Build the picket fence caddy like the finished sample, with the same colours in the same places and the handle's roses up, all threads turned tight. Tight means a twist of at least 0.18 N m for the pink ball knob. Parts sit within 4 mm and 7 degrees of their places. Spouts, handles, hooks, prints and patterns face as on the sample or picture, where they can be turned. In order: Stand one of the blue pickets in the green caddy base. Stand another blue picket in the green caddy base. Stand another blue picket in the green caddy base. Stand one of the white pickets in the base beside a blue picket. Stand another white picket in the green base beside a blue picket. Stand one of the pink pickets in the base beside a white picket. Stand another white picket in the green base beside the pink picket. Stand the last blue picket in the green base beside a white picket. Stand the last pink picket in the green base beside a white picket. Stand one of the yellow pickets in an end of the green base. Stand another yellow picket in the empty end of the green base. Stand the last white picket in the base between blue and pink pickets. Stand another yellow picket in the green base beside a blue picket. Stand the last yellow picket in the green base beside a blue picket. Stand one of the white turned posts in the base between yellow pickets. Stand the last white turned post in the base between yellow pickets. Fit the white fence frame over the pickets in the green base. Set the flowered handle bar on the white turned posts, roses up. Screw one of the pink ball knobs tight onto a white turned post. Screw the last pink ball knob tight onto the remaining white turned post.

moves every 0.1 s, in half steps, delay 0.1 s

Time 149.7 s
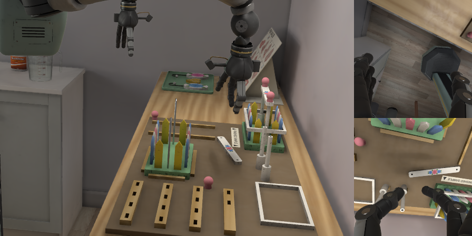C519 R549611604498600508483492598030t500476645i523602629m500523646r477603629e505517544 L459604748500600501527501404126t500576645i523426647m500426647r477426647e390518765

R578514424499512497500e506510515
R573526430501512498500
R551536448500508500500
R534536464498506499500
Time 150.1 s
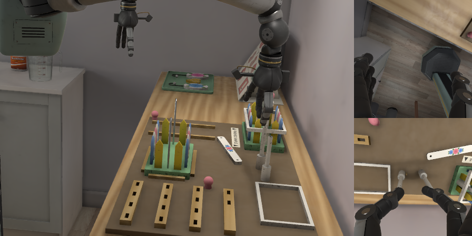C519 R566615589499600508492492599030t500476645i523602629m500523646r477603629e506520546 L458604748500600501527501404126t500576645i523426647m500426647r477426647e390518765

R515522485
R501506494
R496498498
hold
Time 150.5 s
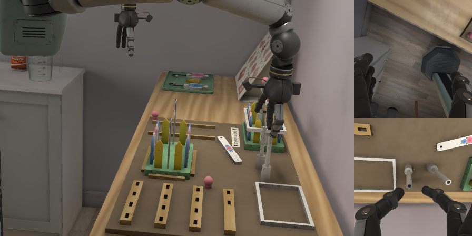C519 R571620584499600508494492600030t500476645i523602629m500523646r477603629e507524549 L459604748500600501527501404126t500576645i523426647m500426647r477426647e389518765

R498500499t500501500m500499500
R496512495t500504500m500496500
R495524493
R496530491t500504500m500496500
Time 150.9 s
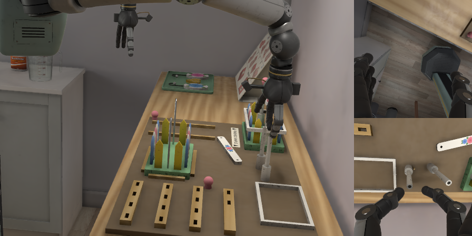C519 R571621584499600508494492600028t500476645i523602629m500522646r477603629e507524548 L459604748500600501527501404126t500576645i523426647m500426647r477426647e390518765

R497528494t500504500m500496500
R497522496t500504500m500496500
R498512499t500504500m500496500
R497504501t500504500m500496500
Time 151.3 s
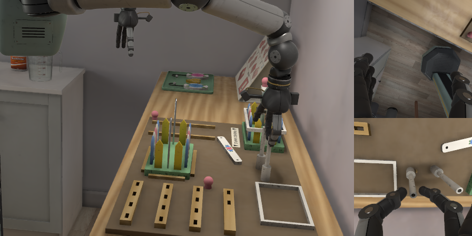C519 R571627583499600508495492600018t500481645i523602629m500517646r477603629e507528548 L459604748500600501527501404126t500576645i523426647m500426647r477426647e389518765

Rt500504500m500496500
Rt500504500m500496500
Rt500504500m500496500
Rt500499500m500499500
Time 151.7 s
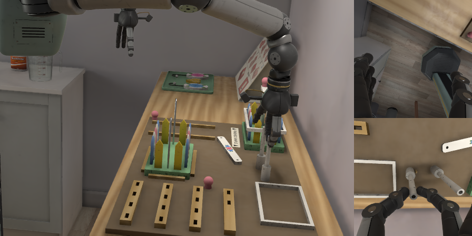C519 R571628584499600508494492600010t500486645i523602629m500513647r477603629e507528548 L459604748500600501527501404126t500576645i523426647m500426647r477426647e389518765

Rt500504498i500498502m500493497r500499501
Rt500508497i500496504m500486494r500496504
Rt500511495i500494505m500483492r500492506
R496486498i500494505m500485493r500493506
R496468498t500511496i500494505m500484493r500494505
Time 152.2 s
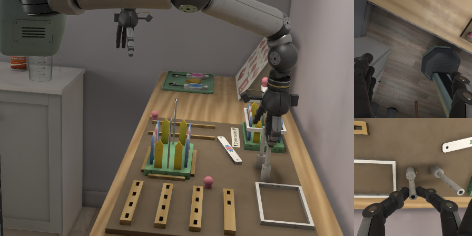C519 R571628583499600508494492600007t500486644i523599632m500511646r477599632e507528548 L459604748500600501527501404126t500576645i523426647m500426647r477426647e389518765

R496436498i500494505r500493505
R494410499i500493505
R478400499e485442482
R458402497r500495503e477440467
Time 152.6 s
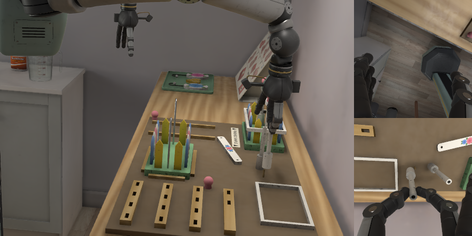C519 R571616583500600508494492600007t500487644i523592638m500511646r477590639e506522546 L459604748500600501527501404126t500576645i523426647m500426647r477426647e389518765

R438414496i500496502r500495503e470448451
R429422495i500495503r500495503e468456450
R425422495e463448455
R422424496i500495502r500497501e458440461
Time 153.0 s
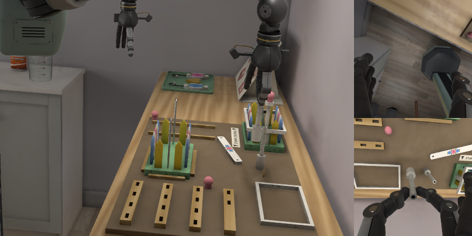C519 R559596583500600508494492600007t500487644i523586641m500511646r477585642e499510535 L458604748500600500527501404126t500576645i523426647m500426647r477426647e389518765

R417434498e455446461
R410444498r500497501e455462457
R403468497i500496502r500496502e456472455
R399488497e459484454
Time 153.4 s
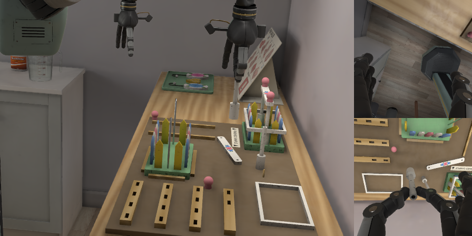C519 R542582583500600507494493600007t500487644i523581643m500511646r477582643e489499525 L458604748500600500527501404126t500576645i523426647m500426647r477426647e390518765

R395498497e463498452
R395500497e467508452
R395500497502500501500e469510458 L498498499
R403502497
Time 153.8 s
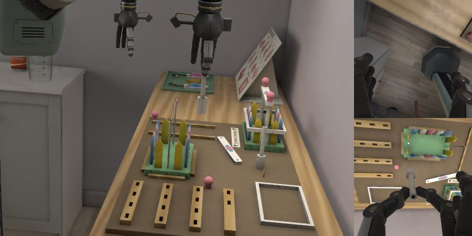C519 R519581582500600508494493600007t500487644i523578645m500511646r477579645e481498514 L459604748500600501527501404126t500576645i523426647m500426647r477426647e390517765

R428512499
R455520498
R479516500
R494506499
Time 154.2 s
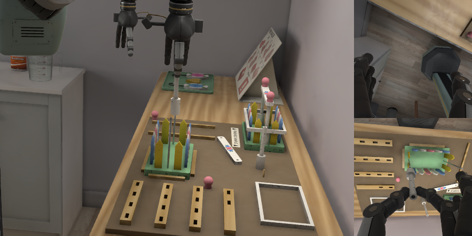C519 R503583582500600508494492600007t500487644i523578645m500511646r477578645e476501508 L458604748500600501527501404126t500576645i523426647m500426647r477426647e390517765

hold
hold
hold
hold
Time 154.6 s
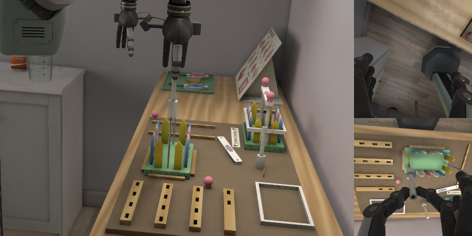C519 R503584582500600508494492600007t500487644i523578645m500511646r477578645e476501508 L459604748500600501527501404126t500576645i523426647m500426647r477426647e390517765

hold
hold
hold
R496500500
R494504499
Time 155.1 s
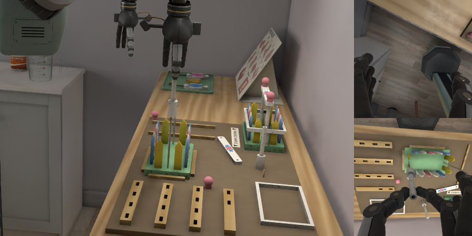C519 R503584582500600508494492600007t500487644i523578645m500511646r477578645e476501508 L459604748500600501527501404126t500576645i523426647m500426647r477426647e390517765

R495506497
R497506496
R496506498
R496506498
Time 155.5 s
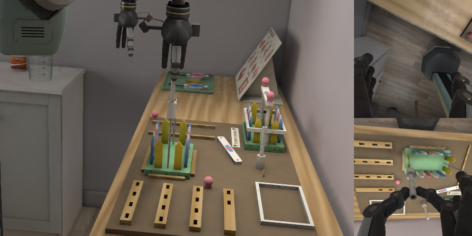C519 R502585581500600508494492600007t500487644i523578645m500511646r477578645e477502507 L458604748500600501527501404126t500576645i523426647m500426647r477426647e390517765

R498506499
R500504500499500502500
R499504502
R499506502
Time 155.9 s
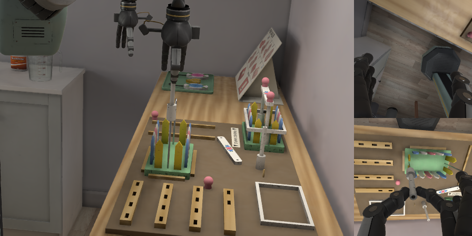C519 R502587581499600508494492600007t500487644i523578645m500511646r477578645e477502508 L458604748500600501527501404126t500576645i523426647m500426647r477426647e390517765

R498504499498500499500
hold
R496500498
hold
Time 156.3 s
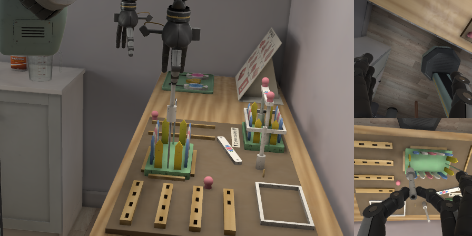C519 R502588582499600507494493600007t500487644i523578645m500511646r477578645e478502509 L459604748500600501527501404126t500576645i523426647m500426647r477426647e390517765

hold
R498506499
R498518499
R498540499
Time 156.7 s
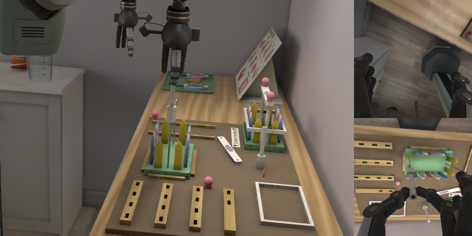C519 R502588582499600507494493600007t500487644i523578645m500511646r477578645e478502509 L458604748500600501527501404126t500576645i523426647m500426647r477426647e390517765

R499560497e517518507
R499570497e520520509
R499570497
R496572498
